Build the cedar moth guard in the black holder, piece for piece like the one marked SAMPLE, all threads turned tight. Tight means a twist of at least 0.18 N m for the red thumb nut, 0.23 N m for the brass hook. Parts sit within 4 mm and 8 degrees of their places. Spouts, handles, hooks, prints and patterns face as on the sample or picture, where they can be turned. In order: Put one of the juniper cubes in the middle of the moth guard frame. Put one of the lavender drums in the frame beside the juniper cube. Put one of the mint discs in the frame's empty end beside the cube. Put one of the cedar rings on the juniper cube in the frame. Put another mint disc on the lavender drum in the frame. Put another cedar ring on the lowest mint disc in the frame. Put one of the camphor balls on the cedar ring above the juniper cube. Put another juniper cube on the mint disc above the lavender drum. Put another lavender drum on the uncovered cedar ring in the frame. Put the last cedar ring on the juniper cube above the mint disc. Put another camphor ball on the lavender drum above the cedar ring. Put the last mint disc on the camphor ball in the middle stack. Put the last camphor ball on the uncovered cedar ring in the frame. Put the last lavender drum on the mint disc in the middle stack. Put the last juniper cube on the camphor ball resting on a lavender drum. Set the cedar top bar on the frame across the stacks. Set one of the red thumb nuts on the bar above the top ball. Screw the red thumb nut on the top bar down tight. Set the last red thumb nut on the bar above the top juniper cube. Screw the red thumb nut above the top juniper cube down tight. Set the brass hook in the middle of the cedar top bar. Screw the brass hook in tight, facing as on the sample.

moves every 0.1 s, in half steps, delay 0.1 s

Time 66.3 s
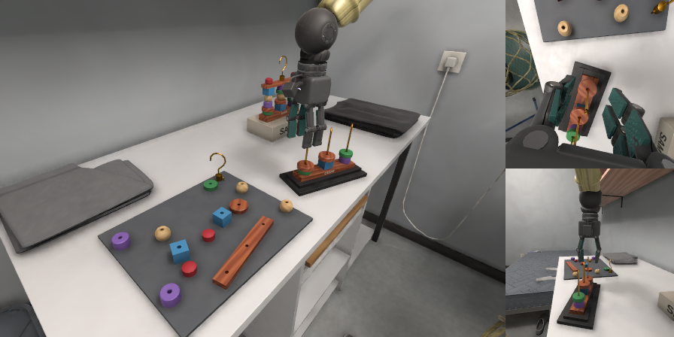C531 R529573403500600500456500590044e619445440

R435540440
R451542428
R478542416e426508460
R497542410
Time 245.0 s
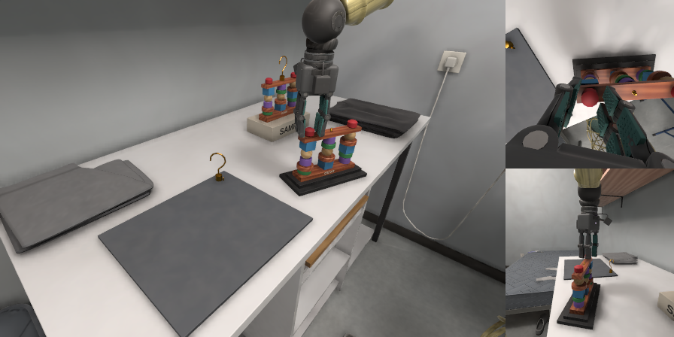C531 R536568406500600500596500529037e637471459

R500500500500394500500
R500498500500394500500e502516506
R500498497500396500500
R500500497500396500500e504518507
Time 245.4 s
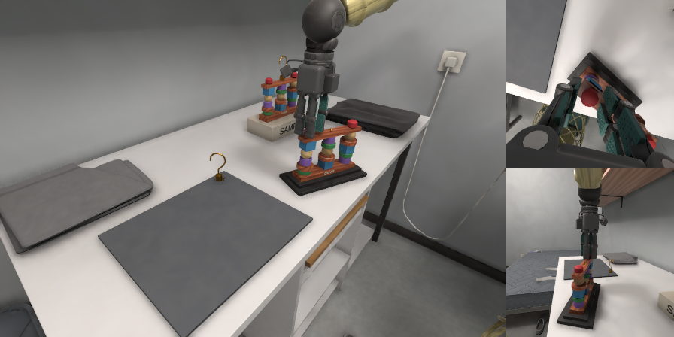C531 R536568406500600500555500583037e638475461

R500500500500394500500
R500500500500394500500e502518506
R500500500500396500500
R500500500500396500500e502518506
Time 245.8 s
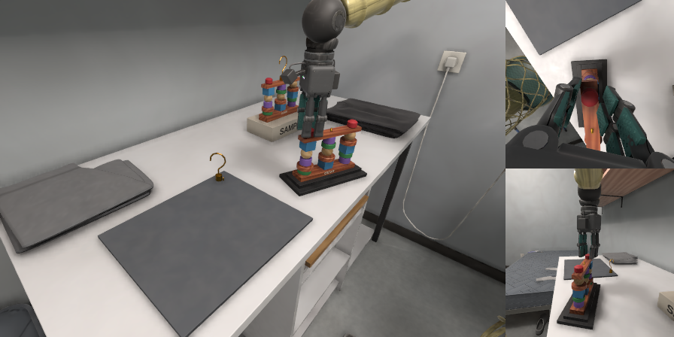C531 R536568407500600500471500596037e638479462

R499498498500394500500
R499500498499396498500e500516506
R499500498498396501500
R500500500498396501500e504514505
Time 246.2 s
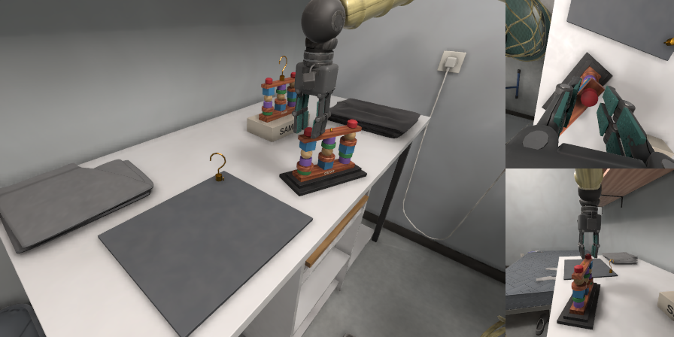C531 R536568407500600500412500547037e639482463

R502500499500418500500
R502498499500460500500
R499498498500490500500
hold
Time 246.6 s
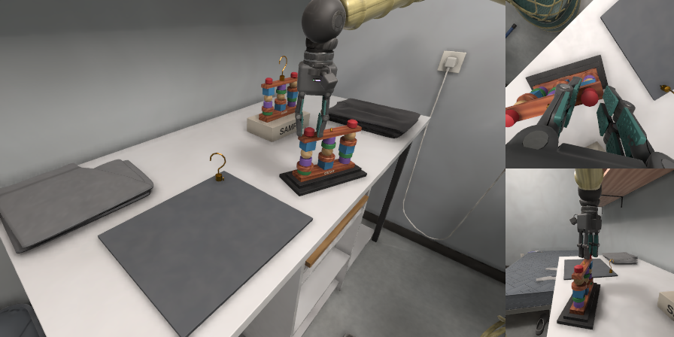C531 R536568407500600500401500512037e639483463

R500500500500500500476
hold
hold
hold
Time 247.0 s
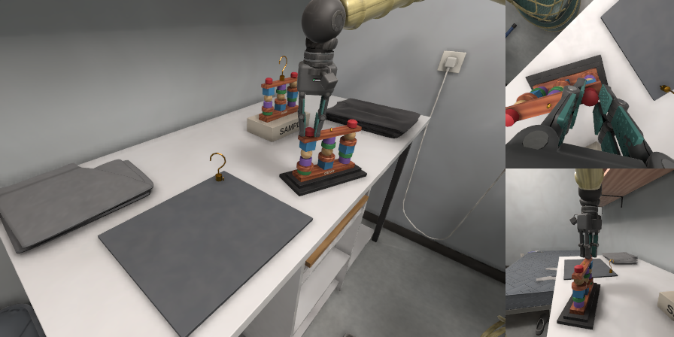C531 R536568407500600500401500512023e639483463

hold
hold
R499500498500524500500e500502500
R499500498500566500500
R499500498502594499500e497490497
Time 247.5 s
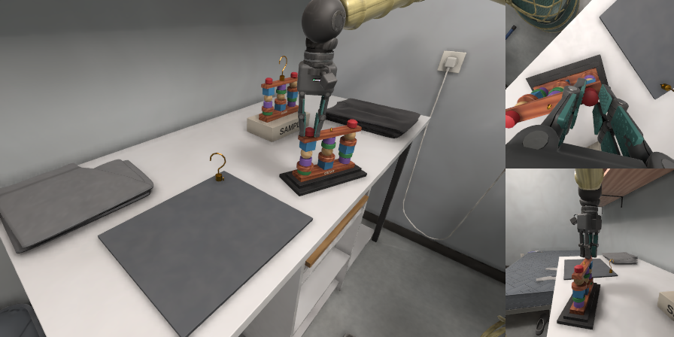C531 R536568407500600500403500525023e639482463

R499500498502604499500
R500500497502604499500e497488497
R500500497502604499500
R499500498500606500500e496490495
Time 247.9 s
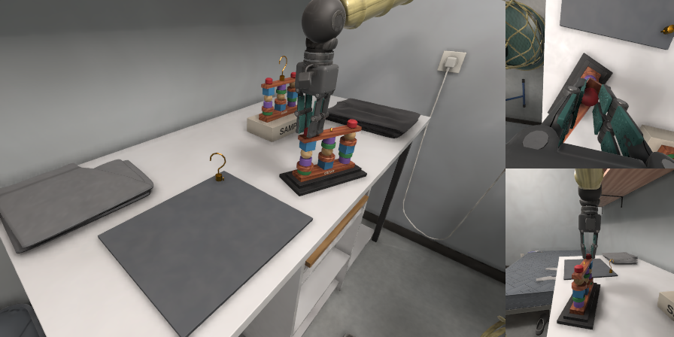C531 R536568407500600500440500580023e639480463

R499500498500604500500
R499500498500604500500e498486494
R499500498502606499500e496486495
R499500498502606499500
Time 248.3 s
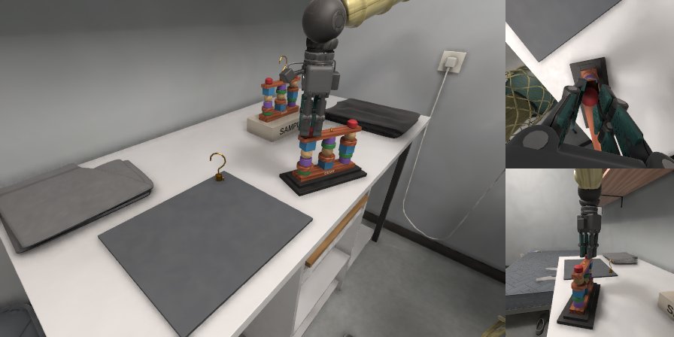C531 R536568406500600500523500597023e638477461

R500500500500606500500e498484494
R500500500500606500500
R499500498502606499500e495486494
R499500498500604497500
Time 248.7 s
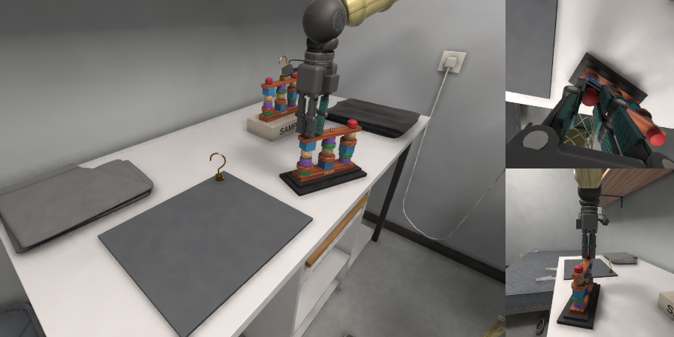C531 R536568407499600500585501553023e637473460

R499500498500606497500e493484492
R500500500502606499500
R502502499502604499500e494478490
R500500497499604498500
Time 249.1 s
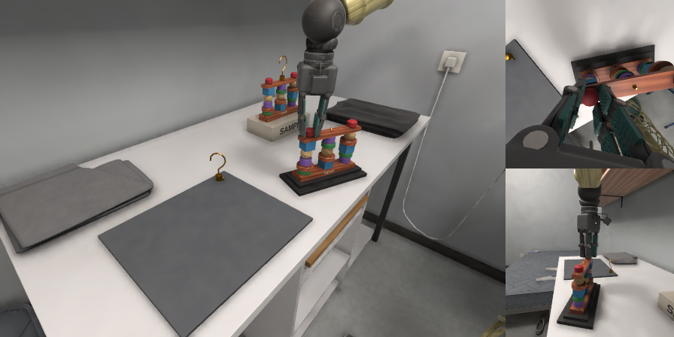C531 R536568407499600500597501477023e637468458

R499500498499578498500e495486494
R499500498499536498500
hold
hold
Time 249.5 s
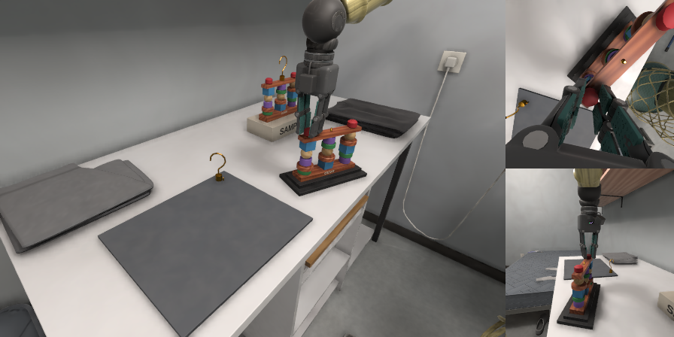C531 R536568407500600500578501437023e636466457

R499500498499500498514
hold
hold
R502500499500500500500
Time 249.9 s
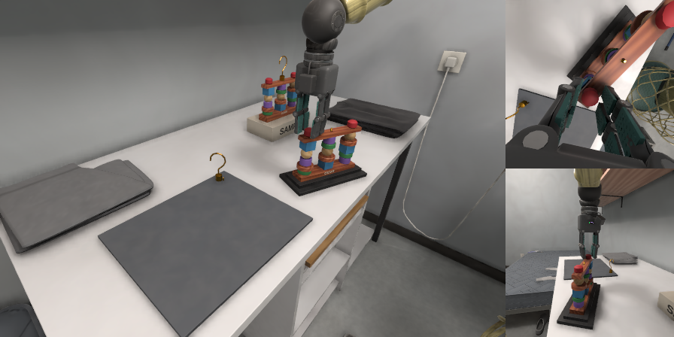C531 R536568406500600500578500437037e636467457

R502500499500490500500
R500500500500452500500e501510504
R500500500500416500500e505520509
R500500500500398500500
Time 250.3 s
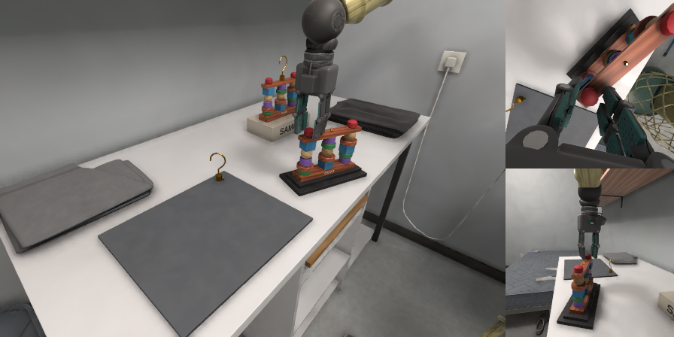C531 R536568406500600500590500457037e636469458

R500500500500394500500e502520509
R499498498500394500500
R500500497500396500500e506522510
R502500499498396501500
